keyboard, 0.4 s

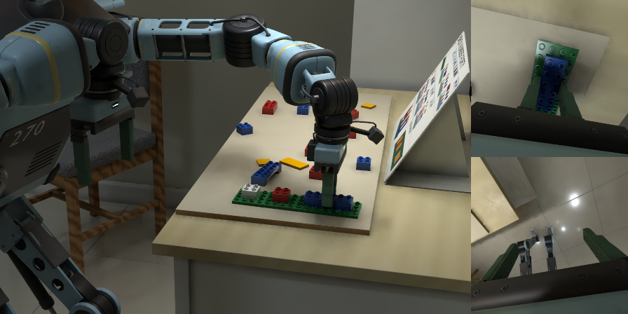R -212 464 1156, 0 100 0, -44 0 -90, 110. L 189 617 1372, 0 100 0, -28 0 -96, 30. Base. Camera 1436, 0 36 93, 100 0 0

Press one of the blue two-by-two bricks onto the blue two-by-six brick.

L> r8 z16
